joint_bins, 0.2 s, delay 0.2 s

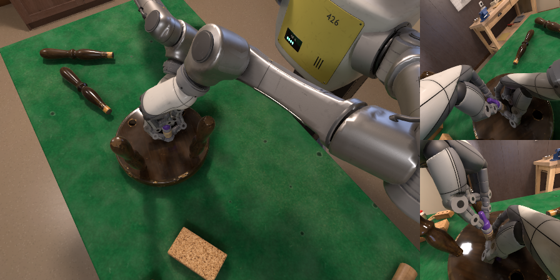R joints 69 54 -59 122 -139 58 -60, 577 14 39, 14 75 -64, 99 -17 1, 5, tips 18 39 120, 19 72 124, 7 48 68, -11 46 60. L joints 107 53 -91 126 67 -64 86, 585 11 104, 0 0 -100, -94 34 0, 0, tips 17 -38 134, 17 -61 135, 7 -48 70, -11 -45 61. Torso joints 579. Camera 698 327 640, -29 -37 -88, -83 56 4

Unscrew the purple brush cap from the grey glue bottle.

128 128 128 128 128 128 128 0 128 128 128 128 128 128 128 128 128 128 128 128 128 128 128 128 128 128 128 0 128 128 128 128 128 128 128 128 127 128 128 128 128
